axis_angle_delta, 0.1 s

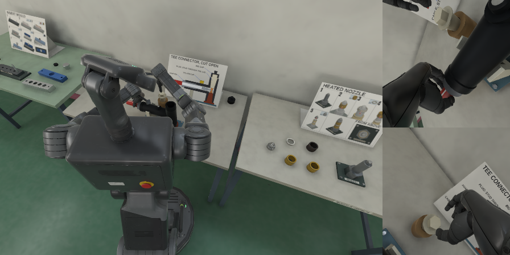R 628 -16 182, -1 0 -100, 100 2 -1, 30, tips 15 16 124, 16 77 125, 6 44 75, -10 40 66, -22 39 60. L 539 147 112, -1 45 -89, -91 36 20, 23, tips 15 -27 124, 21 -65 126, 4 -66 125, -13 -61 121, -27 -62 110. Base. Camera -331 -190 996, 61 -2 -79, 0 -100 3

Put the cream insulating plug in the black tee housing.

right position: 0.0 -0.1 -2.2; rotation: 0.27 0.30 0.92 0.6; gripper: 2.9; thumb: 0.0 0.0 0.0; index: 0.0 0.0 0.0; middle: 0.0 0.0 0.0; ring: 0.0 0.0 0.0; little: 0.0 0.0 0.0
left position: 0.0 0.0 0.1; rotation: -0.82 0.37 0.45 0.1; gripper: 0.9; thumb: 0.1 -2.6 -0.9; index: -0.1 1.9 -0.7; middle: 0.0 0.7 -0.3; ring: 0.0 0.3 -0.1; little: 0.0 0.0 0.0
base: 0.0 0.0 0.0
